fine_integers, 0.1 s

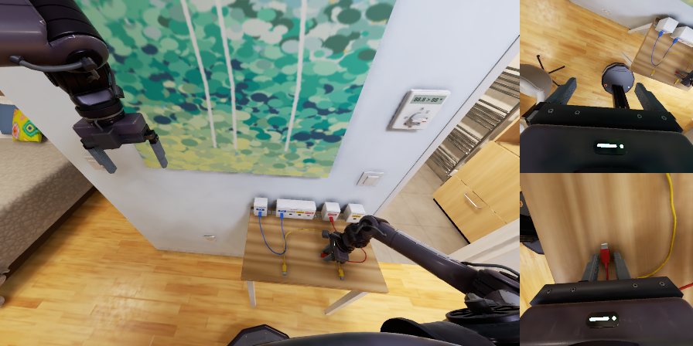R 391 -361 17, 10 26 -96, 94 -35 0, 28. L 507 226 541, 0 0 -100, 0 -100 0, 110. Base. Camera 138 -16 820, 71 -12 -69, -17 -99 0
39123,-36143,1740,-24371,-16847,-3408,2779,50749,22563,54067,-31409,8,37,11000,0,0,0

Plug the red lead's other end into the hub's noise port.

39057,-36164,1518,-24382,-16850,-3414,2779,50713,22538,54091,-31416,7,39,11000,4,1,1
